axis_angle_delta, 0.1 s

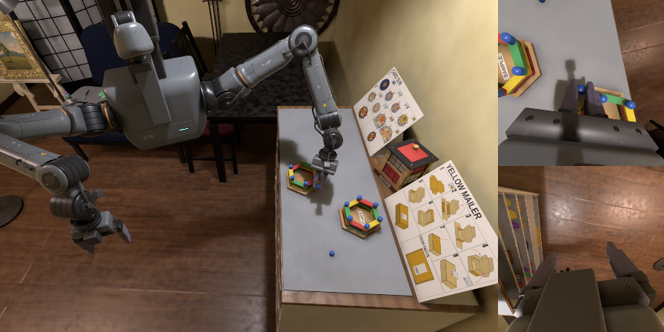R 463 -223 278, 0 0 -100, 0 -100 0, 94. L 357 541 115, 30 -28 -91, -69 -72 -1, 17. Base. Camera 937 105 1011, -65 16 -75, 29 96 -4

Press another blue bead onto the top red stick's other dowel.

right position: 0.0 0.0 0.0; rotation: -1.00 0.03 0.02 0.1
left position: -4.4 2.3 -0.3; rotation: -0.12 0.13 -0.98 4.1; gripper: 0.0
base: 0.0 0.0 0.0
